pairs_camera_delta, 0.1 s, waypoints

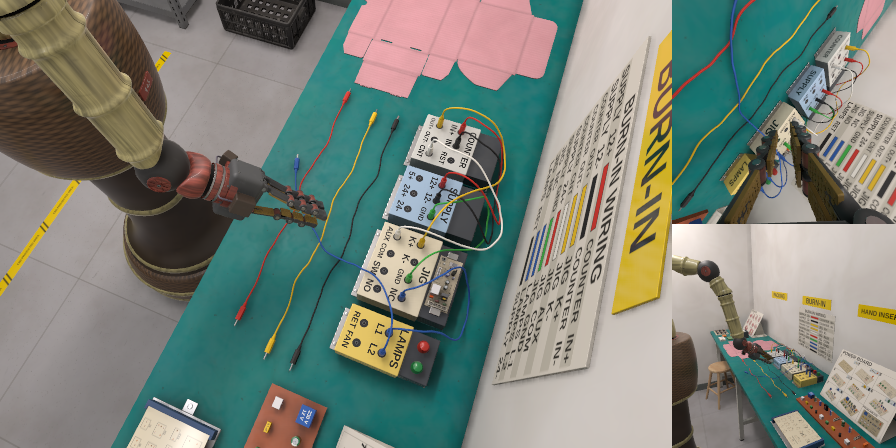R -47 -18 832, 81 27 52, 54 -69 -49, 19. Base. Camera 895, -5 -39 -92

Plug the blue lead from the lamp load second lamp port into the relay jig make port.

position x=-11 y=-33 z=+20 rotation rx=-14.6 ry=-12.7 rz=-13.5 grip=+1 | base forward=+0 left=+0 turn_left=+0.0
